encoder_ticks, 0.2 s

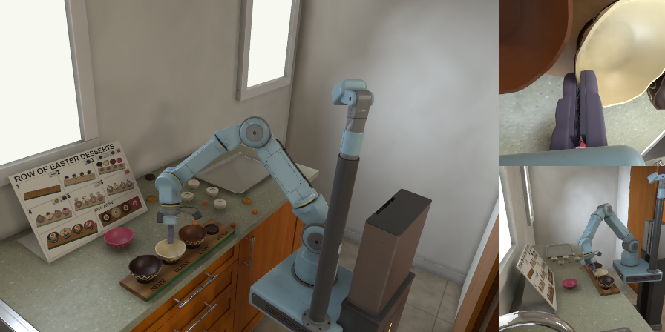R joints -15 36 27 100 -8 61 -30, 437 336 67, -29 26 -92, -66 64 39, 2. Torso joints 510. Base. Camera -422 1034 884, 56 -71 -43, -76 -64 7
1878,2461,2355,3182,1961,2737,1706,2,510,0,0,2048

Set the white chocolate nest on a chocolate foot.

1878,2461,2355,3182,1961,2736,1706,17,511,0,0,2048
